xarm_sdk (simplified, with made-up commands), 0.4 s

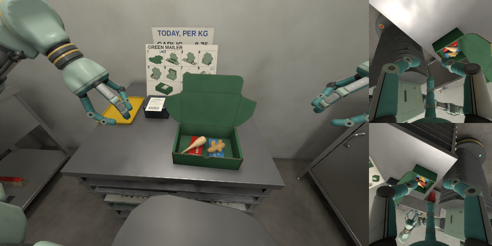R 465 -290 1088, 0 50 -87, -100 0 0, 60, tips 0 -38 147, 33 19 147, -33 19 147. L 369 245 1070, 0 -50 -87, 100 0 0, 51, tips 0 34 147, 29 -16 147, -29 -17 146. Base. Head 11 41. Camera 108 13 1302, 73 15 -66, 20 -98 0
right.set_servo_cartesian([464.9, -289.8, 1088.3, 179.8, 30.1, -89.8])
right.set_gripper_position(360)
right.move_thumb(0.0, -38.3, 146.6)
right.move_index(32.8, 18.9, 146.8)
right.move_middle(-33.0, 19.2, 146.8)
left.set_servo_cartesian([368.5, 244.8, 1070.1, 179.9, 30.0, 89.9])
left.set_gripper_position(305)
left.move_thumb(0.0, 33.8, 146.8)
left.move_index(29.0, -16.4, 146.7)
left.move_middle(-28.8, -16.8, 146.5)
base.move(0.0, 0.0, 0.0)
head.move(11.4, 41.4)

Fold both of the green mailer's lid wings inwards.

right.set_servo_cartesian([463.8, -288.2, 1089.4, 179.9, 30.0, -89.8])
right.move_thumb(0.0, -38.2, 146.6)
right.move_index(32.4, 19.5, 146.7)
right.move_middle(-33.3, 19.6, 146.6)
left.set_servo_cartesian([367.5, 246.5, 1070.1, 179.9, 30.1, 89.9])
left.move_thumb(0.0, 34.1, 146.8)
left.move_index(28.6, -16.5, 146.8)
left.move_middle(-28.9, -16.3, 146.5)
base.move(16.0, -39.9, 5.3)
